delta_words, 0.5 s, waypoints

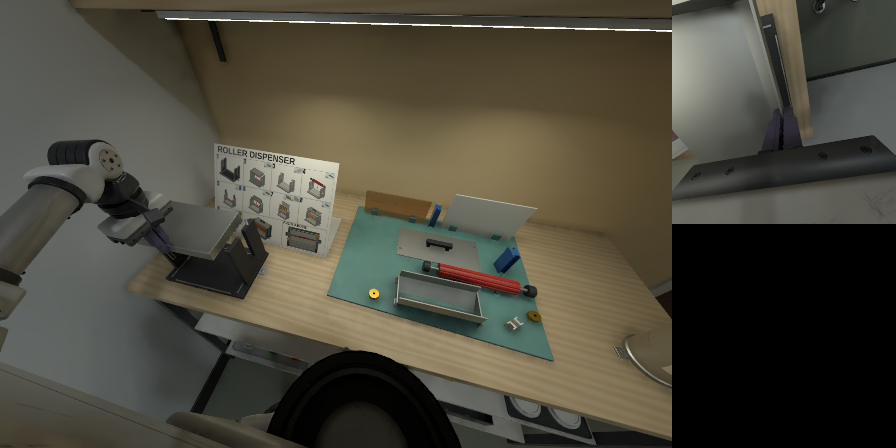R -402 416 327, 0 100 1, -24 1 -97, 3. Base. Head 14 46. Camera 605, 0 72 69, 100 0 0

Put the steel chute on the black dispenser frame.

R down 105 away 1 tipaway 0 close 2 B500500500
